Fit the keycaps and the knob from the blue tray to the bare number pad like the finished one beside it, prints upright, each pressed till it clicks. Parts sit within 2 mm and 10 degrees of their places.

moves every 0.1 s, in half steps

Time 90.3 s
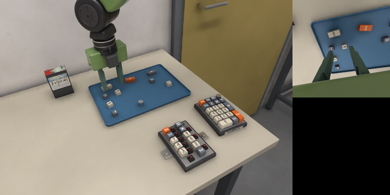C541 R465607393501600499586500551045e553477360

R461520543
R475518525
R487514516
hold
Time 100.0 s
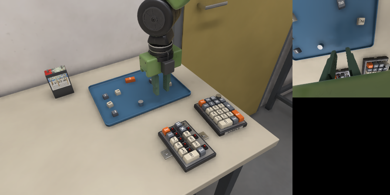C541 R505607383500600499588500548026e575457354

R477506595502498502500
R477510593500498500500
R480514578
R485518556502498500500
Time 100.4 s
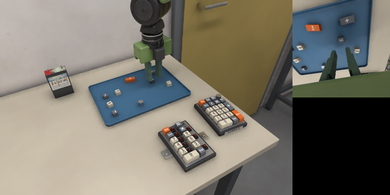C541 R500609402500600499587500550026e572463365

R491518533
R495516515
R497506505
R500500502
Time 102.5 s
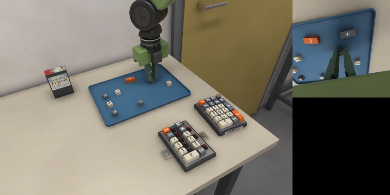C541 R499614407500600500586500551014e569467369

R503472484
R507466467500502500500
R511464443
R516468422498502500500
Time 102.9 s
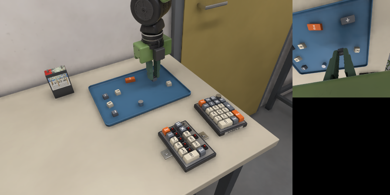C541 R501607398500600500587500550014e573462364

R518482410498504500500
R519494406
R519500406500502500500
R519500406500502500500
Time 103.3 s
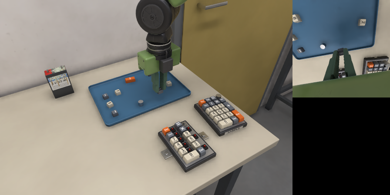C541 R504606380499600500588500548014e576456352

R519500406500504500500
R519500406
R519502406498502498500
R518502408498502498500
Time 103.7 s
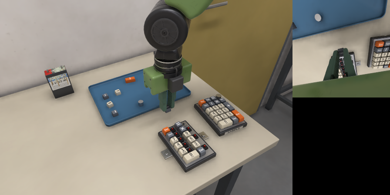C541 R508606357500600500589500546014e577452340

R515506425498502500500
R513508445
R506508469500502500500
R504506482
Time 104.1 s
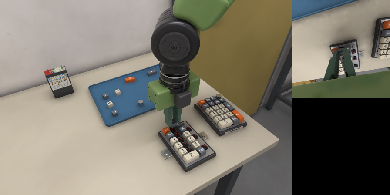C541 R511607346500600500589500545014e578451333

hold
R498502498
R500500500
hold
hold
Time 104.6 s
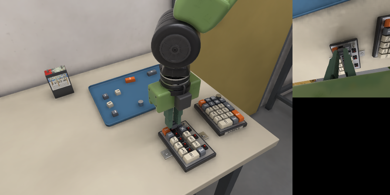C541 R511608346500600500589500545014e577451333

hold
R500506500
R500514500
R498518500
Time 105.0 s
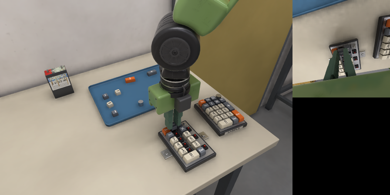C541 R511610346500600500589500545014e576451333

R498514500
R500508500
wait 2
R500500500
R500500500500498500510
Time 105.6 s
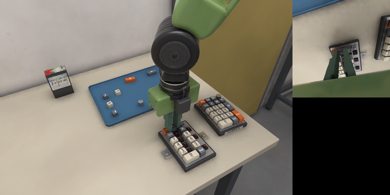C541 R511611346500600500589500545014e575452333

R500498500500498500507
hold
hold
hold
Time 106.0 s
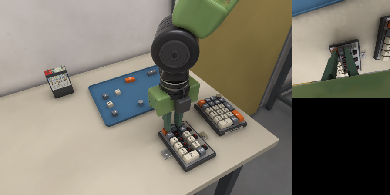C541 R511610346500600500589500546021e575452333

R500496500
R500492500500500500479
hold
hold
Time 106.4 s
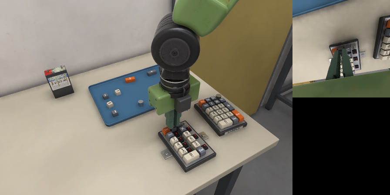C541 R511609346500600500589500546008e576452333

hold
hold
R500506500
R500512500
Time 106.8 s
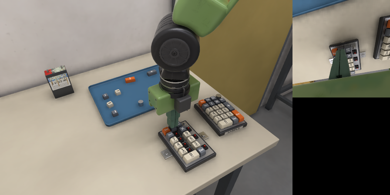C541 R511610346500600500589500546000e576452333

R500516500
R500516500
R500520500
R500526500
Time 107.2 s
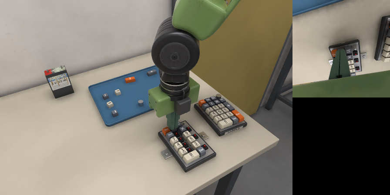C541 R511611346500600500589500546000e574453333

R500526500
hold
hold
R500506500
R498490502498500500520
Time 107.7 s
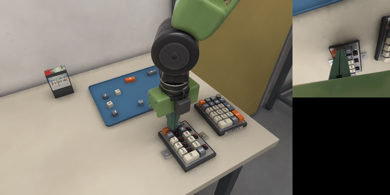C541 R510611346500600500589500546000e575453333

R488478510
R473474521500500500500
R451484539
R434496552500498500500
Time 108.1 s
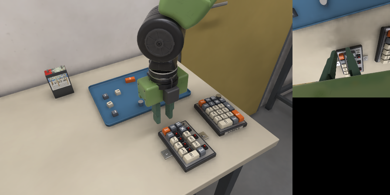C541 R505607351500600500589500546026e575453336

R424502562500496500500
R420502564
R420500564502498500500
R420500564502496500500
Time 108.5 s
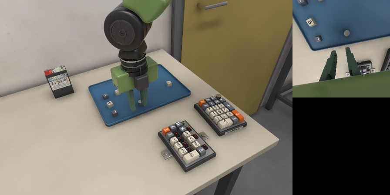C541 R488607364501600500588500548026e566461343

R420502564500496502500
R418502565
R420504565500498502500
R423508560502496500500
